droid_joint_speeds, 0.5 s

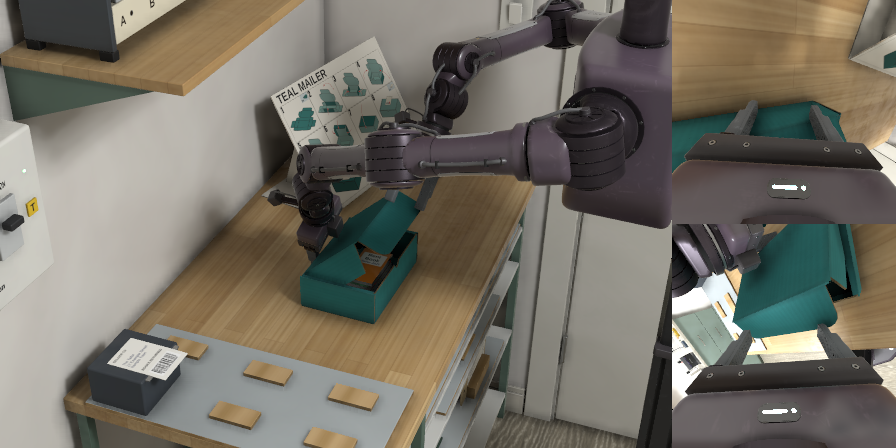R joints 72 47 -83 113 -56 -8 168, 456 -31 193, 16 52 -84, -28 -79 -54, 95. L joints 78 8 -115 48 -38 21 141, 623 -8 55, 10 -43 -90, -3 -90 43, 75. Torso joints 848. Base. Camera -167 1568 1199, 37 -76 -53, -90 -43 -1

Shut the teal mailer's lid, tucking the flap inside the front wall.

[-0.11, -0.14, -0.06, -0.35, 0.14, 0.02, -0.26, 0.14, 0.00, 0.00, 0.00, 0.00, 0.00, 0.00, 0.00, 0.32, 0.000, 0.000, 0.000, 0.000]
